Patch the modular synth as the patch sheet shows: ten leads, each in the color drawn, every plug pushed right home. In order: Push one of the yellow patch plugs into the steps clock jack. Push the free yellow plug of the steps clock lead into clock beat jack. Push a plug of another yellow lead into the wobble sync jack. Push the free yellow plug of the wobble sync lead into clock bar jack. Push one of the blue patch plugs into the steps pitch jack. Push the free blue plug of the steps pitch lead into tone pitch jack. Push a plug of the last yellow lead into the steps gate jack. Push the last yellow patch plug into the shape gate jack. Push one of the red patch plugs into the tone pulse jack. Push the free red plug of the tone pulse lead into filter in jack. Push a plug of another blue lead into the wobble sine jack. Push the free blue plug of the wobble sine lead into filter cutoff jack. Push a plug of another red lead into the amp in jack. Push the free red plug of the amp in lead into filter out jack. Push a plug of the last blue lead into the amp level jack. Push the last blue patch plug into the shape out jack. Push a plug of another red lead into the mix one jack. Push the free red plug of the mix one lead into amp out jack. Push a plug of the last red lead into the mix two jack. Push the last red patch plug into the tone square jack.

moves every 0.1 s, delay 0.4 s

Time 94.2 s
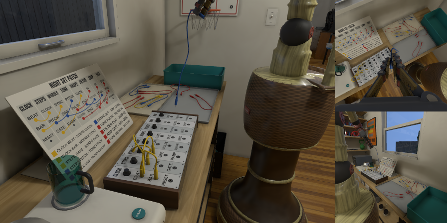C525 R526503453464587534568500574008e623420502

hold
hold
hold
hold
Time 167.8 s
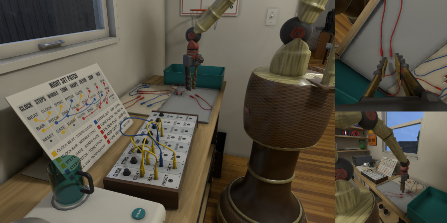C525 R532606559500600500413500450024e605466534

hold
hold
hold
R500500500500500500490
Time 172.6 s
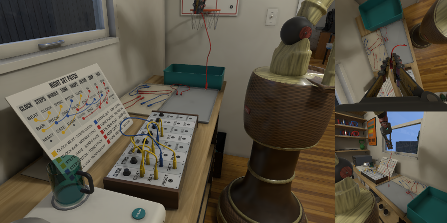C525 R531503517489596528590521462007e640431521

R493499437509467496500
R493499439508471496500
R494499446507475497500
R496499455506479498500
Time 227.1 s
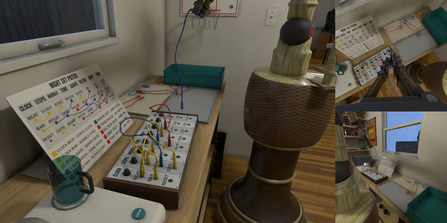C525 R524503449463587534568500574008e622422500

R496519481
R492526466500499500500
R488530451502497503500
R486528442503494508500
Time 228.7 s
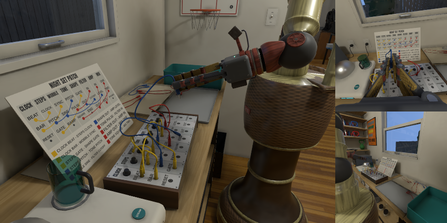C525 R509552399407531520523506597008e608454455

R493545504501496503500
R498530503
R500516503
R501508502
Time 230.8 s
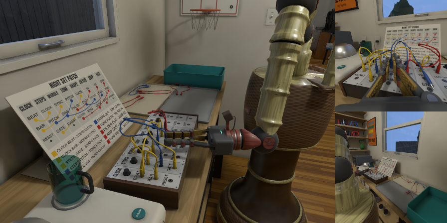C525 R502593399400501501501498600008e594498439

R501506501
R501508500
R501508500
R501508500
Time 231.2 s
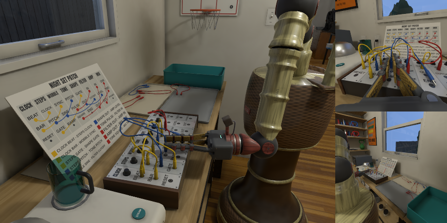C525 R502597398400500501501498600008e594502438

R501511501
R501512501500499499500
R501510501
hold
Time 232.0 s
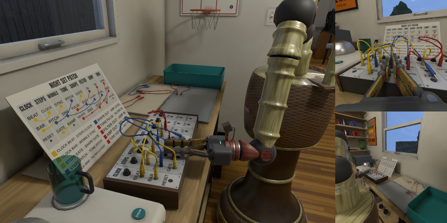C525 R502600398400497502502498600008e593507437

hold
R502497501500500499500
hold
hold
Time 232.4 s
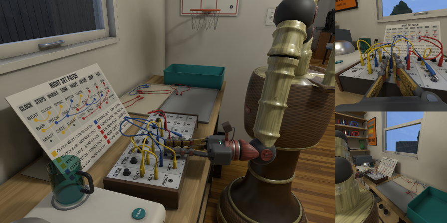C525 R502600398400498502502498600008e593507437

R502498501
R506498501
R515497500
R533496500
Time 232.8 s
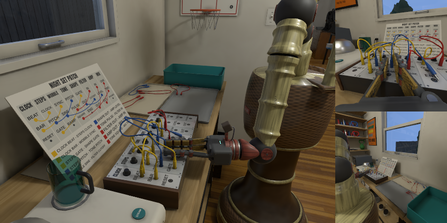C525 R502600398400500501501497600017e594505437

R549492500500500500507
R550478500
R540460500
R523445501499501499500
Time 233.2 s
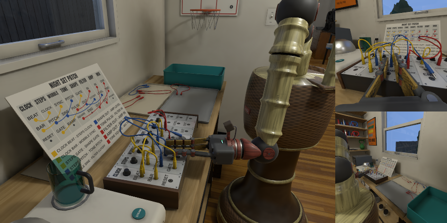C525 R505600398400500501501498600017e595504437

R510437503498502496500
R503437503495505486500
R502443504492509474500
R501448507489511466500
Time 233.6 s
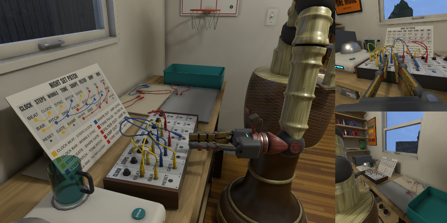C525 R523592398400500501501497600017e607495435

R499453511488511464500
R494459518488511463500
R490465525488511462500
R485473530488511463500
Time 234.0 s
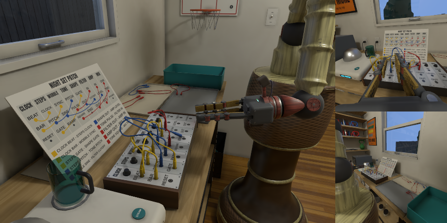C525 R526569399402519506507502600024e613466447

R483481533488510465500
R482495534488510465500
R482508534488511464500
R487527526489510466500
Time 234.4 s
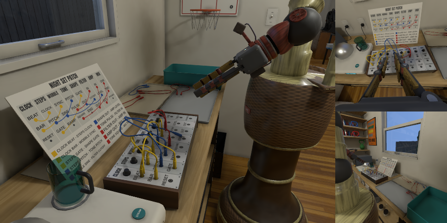C525 R523552408431571513528509596024e612437473

R492543515489509469500
R498556507493506479500
R500560503
R503555502
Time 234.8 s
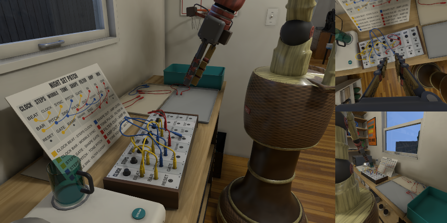C525 R517551420470595509544506590024e602434480

R503544502
R501529502
R500517502
R500506502
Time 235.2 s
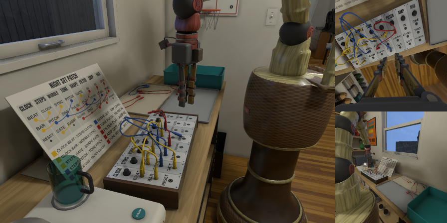C525 R514573423501600501552499585024e584446477

hold
R501498501
R501498501
R500499501500499500504
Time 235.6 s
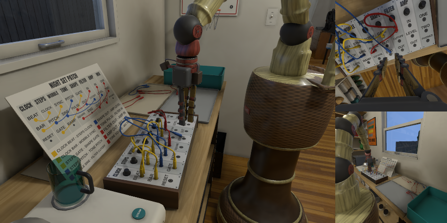C525 R515588423500600501552499585024e580452474

R498501501500492500500
R495506501499482500500
R491511502499466500500
R489516503499452500500
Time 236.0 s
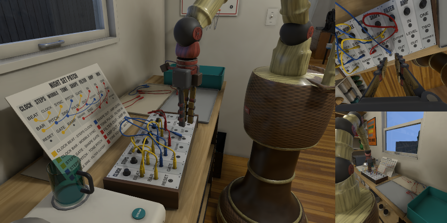C525 R515588423500600501552499585024e580452474

R490521502500455500500
R491524502500469500500
R495519501500484500500
R498512501499494501500
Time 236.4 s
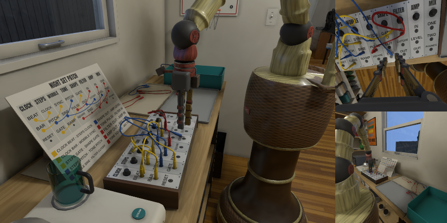C525 R512592423500600500520500598028e576456473

R496503500
R492500500
R491500499
R496502500
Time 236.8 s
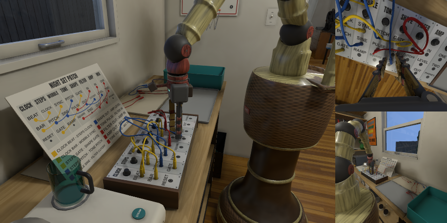C525 R508600424501600501481500598028e572462471

R500502500
hold
hold
R501502501500500500472
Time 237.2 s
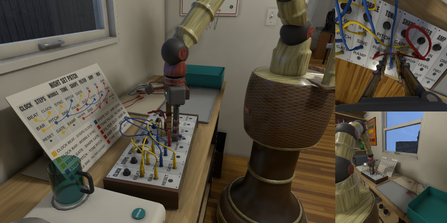C525 R505602423500600500480500598028e570464471

hold
hold
hold
hold
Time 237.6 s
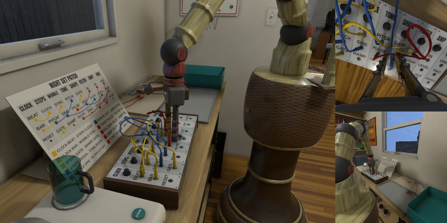C525 R505602423500600500480500598028e570464470

hold
hold
hold
R502500502
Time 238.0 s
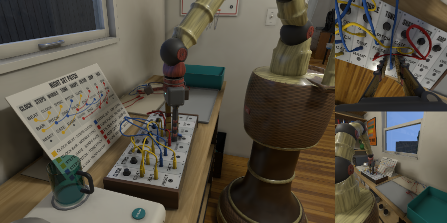C525 R505602423500600500480500598021e570464470

hold
hold
hold
R502492502
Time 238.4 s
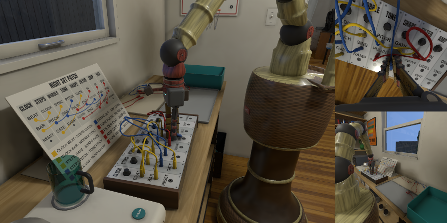C525 R505602423500600500480500598007e570464470

R502481502
R501459502
R501441502
R501430502
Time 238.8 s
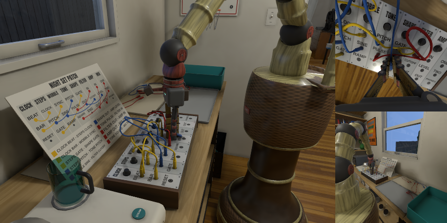C525 R505602423500600500480500598007e570464470

R502429502500501502500
R500432502501505514500
R499437504502509526500
R499445510502510532500
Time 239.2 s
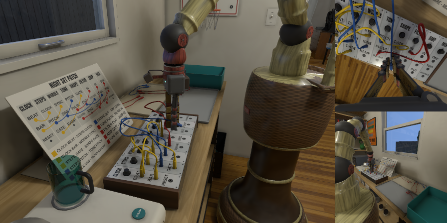C525 R505585423500600500480500598007e577453475

R497452516502510533500
R495469521502510531500
R495489525501510529500
R497506529501509527500
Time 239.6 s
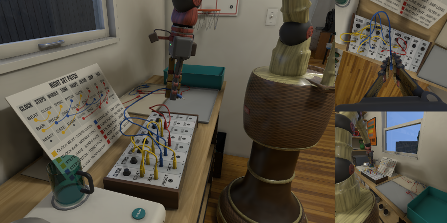C525 R504562424482598501487497599007e590441480

R503517524502508527500
R511526514502509528500
R516535503501509528500
R521545496500506521500
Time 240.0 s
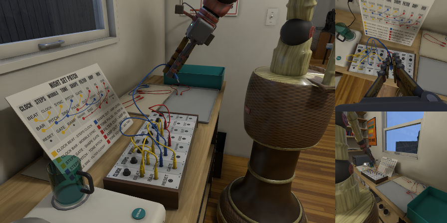C525 R502550433439579508505494600007e607434487

R525556495500502511500
R519561498
R509559501500500501500
R496545503
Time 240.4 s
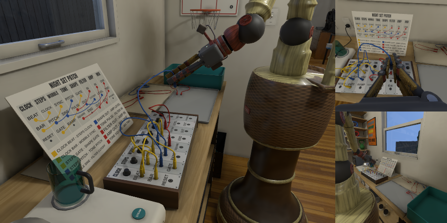C525 R506561438416551518519497598007e607449477

R488528505
R487511505
R492502504
R497498502
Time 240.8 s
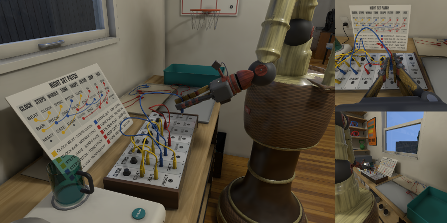C525 R512586436413546519521497598007e602465466

hold
hold
hold
hold
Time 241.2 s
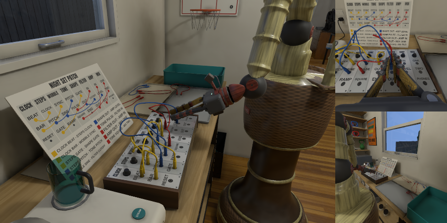C525 R507591438413546519520498598007e599467466

hold
R503502502501500506500
R504505503502500510500
R504508502502500509500
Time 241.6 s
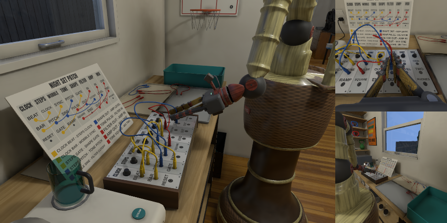C525 R507591438413546519520498598007e598467466

R502506501
R501506502
R501505502
R502505502
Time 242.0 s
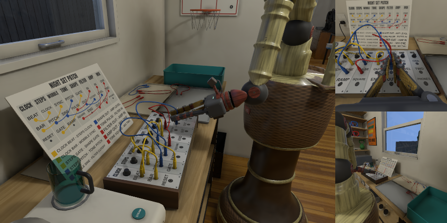C525 R508593438409537520521498598007e598473462

R502506501
R502507501
R502508501
R502509501
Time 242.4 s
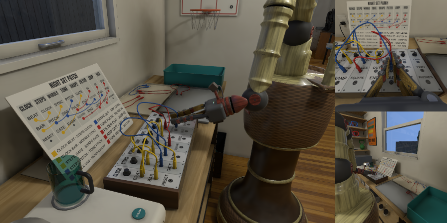C525 R507596438409537520521498598007e597475461

R502511501
R502512501
hold
hold
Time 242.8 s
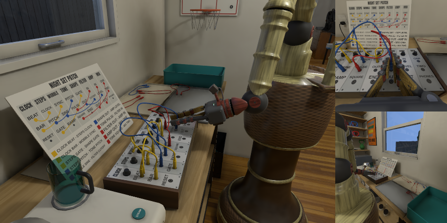C525 R507597438409536520521498598007e597478460

hold
hold
hold
R503501501
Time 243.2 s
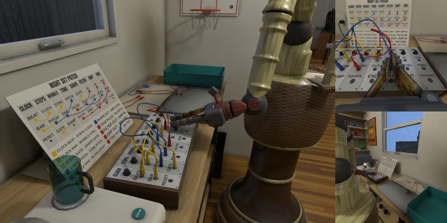C525 R507599438409536520521498598007e596479460

R503499501499500499510
hold
hold
hold
hold
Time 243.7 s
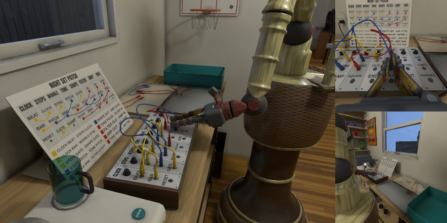C525 R507599438409536520521498598007e596479460

hold
hold
hold
R502498501
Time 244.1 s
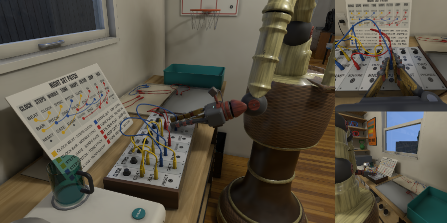C525 R508600438409536520521498598012e596479460

R508498500
R516497497
R533496493
R547492490500500500506
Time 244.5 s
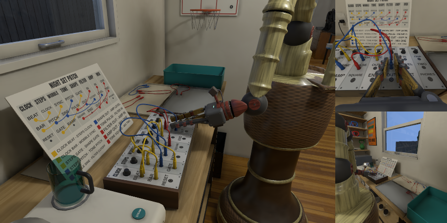C525 R508599438409537520521498598017e596478460

R550478493
R540461498
R521445506
R505435512498503500500
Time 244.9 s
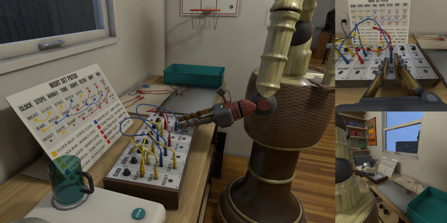C525 R517599436409537520521498598017e600477459

R496430516493510501500
R494432519487518502500
R490442527480527503500
R485455537475534505500
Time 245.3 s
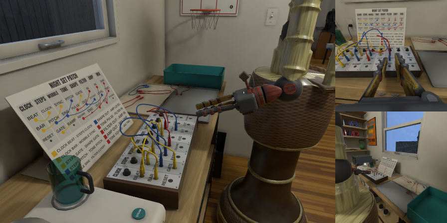C525 R531582436409537519520499598023e613465462

R479475546472539508500
R476491551471541510500
R475502552472542512500
R475504552473542513500
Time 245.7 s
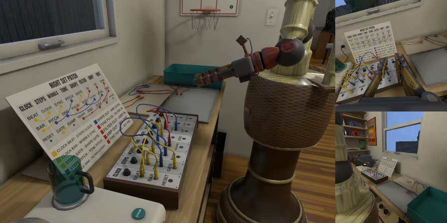C525 R527558445416541535546520587023e617448476

R476506552475542515500
R476506551476541516500
R477507550477542517500
R476506550478542517500
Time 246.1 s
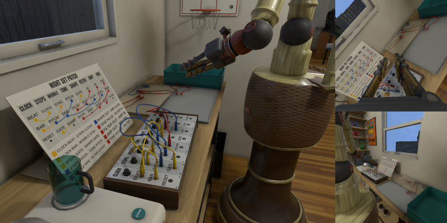C525 R517555464438551559577554534023e610446481

R476506550480543517500
R476507550481543518500
R476507549483543519500
R477506549484544519500
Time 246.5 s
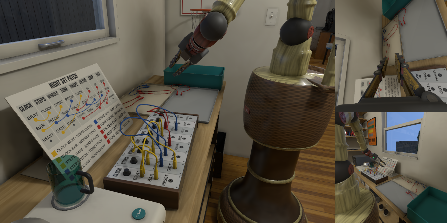C525 R505559487468565569558571460023e595450488

R477506549484545518500
R476506549485545518500
R476507548486545518500
R476507548487545517500
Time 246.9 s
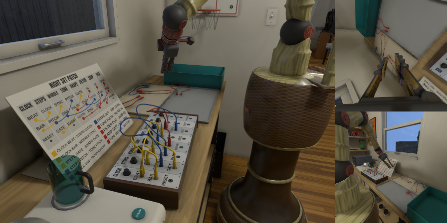C525 R495562504490576564510565425023e586453495

R475506548488546517500
R475507548488547516500
R475508548488547516500
R476510548488547515500
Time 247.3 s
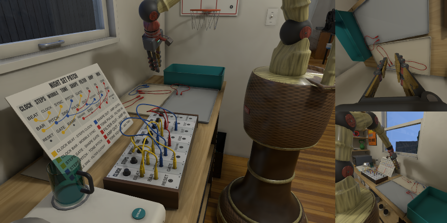C525 R483566526508589544439539432023e572459511

R478519544488547514500
R480531538489546513500
R486547526490539511500
R493557514492531509500
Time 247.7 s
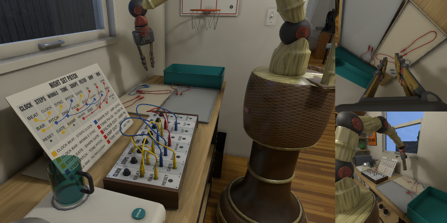C525 R473570543511597524405517476023e565463522

R499554503496518506500
R501541498499508504500
R501525496
R502514498
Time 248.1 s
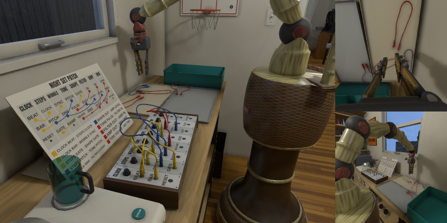C525 R465585557504600502406503534023e559473537

R501504499
hold
Re498514499
R501498499500500500500
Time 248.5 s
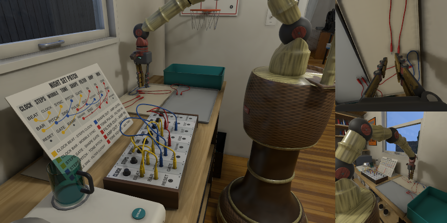C525 R464601557500600500411500546023e556481540

hold
R501498499
hold
hold
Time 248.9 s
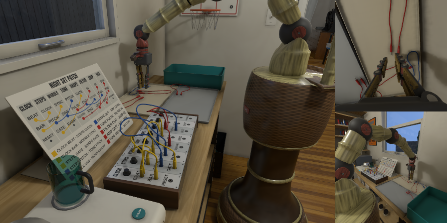C525 R464602557500600500411500545023e556482540

R502498498
hold
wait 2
R499503494
R495508489500501500500
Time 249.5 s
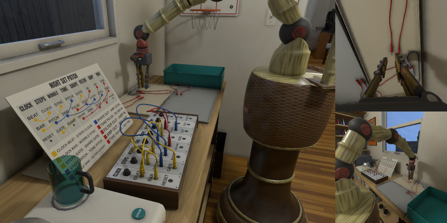C525 R465602557500600500411500545023e556482539

R491518482500503500500
R489524479500504500500
R493527483
R496521490
R500514496
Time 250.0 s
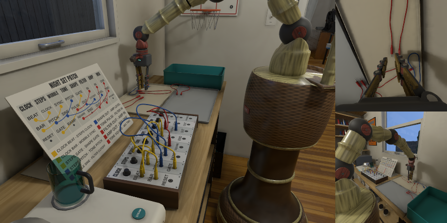C525 R463604554500600500411500546023e554486538

R501506499
R501501500
hold
hold
